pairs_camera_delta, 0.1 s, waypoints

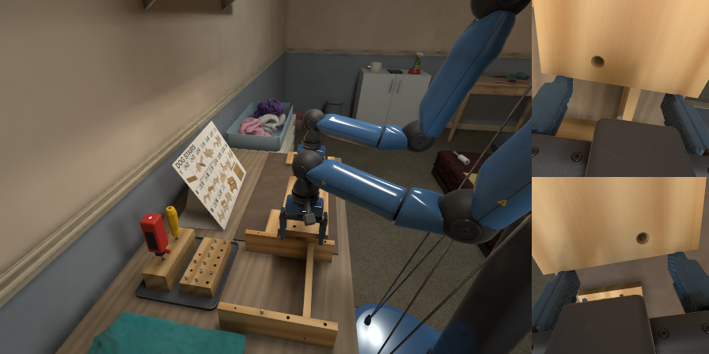R 164 -3 1029, 1 84 54, -98 -10 17, 94. L 101 166 755, 0 86 50, 98 9 -17, 94. Base. Camera 681, 0 -85 -52

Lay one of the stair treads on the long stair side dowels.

R: position x=-51 y=+35 z=-60 rotation rx=-1.4 ry=-0.3 rz=+0.0 grip=-1 | L: position x=-48 y=+28 z=-51 rotation rx=+1.0 ry=+0.1 rz=+0.1 | base forward=-1 left=+0 turn_left=+0.0
